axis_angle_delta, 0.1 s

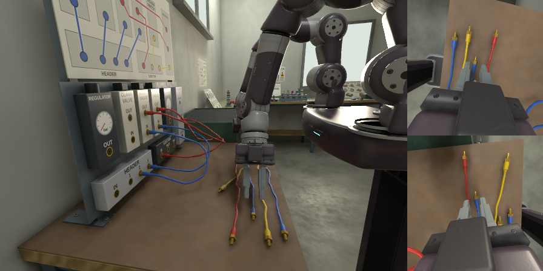R 358 -272 56, 5 -44 -90, -99 -12 0, 25. L 317 187 58, 0 44 -90, 100 0 0, 25. Base. Camera 334 647 330, 22 -94 -25, -98 -21 -4

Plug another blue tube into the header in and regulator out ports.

right position: -0.1 0.0 0.0; rotation: 0.23 0.18 -0.95 0.1
left position: -0.2 0.1 -0.2; rotation: -0.02 -0.14 0.99 0.8
base: 0.0 0.0 0.0
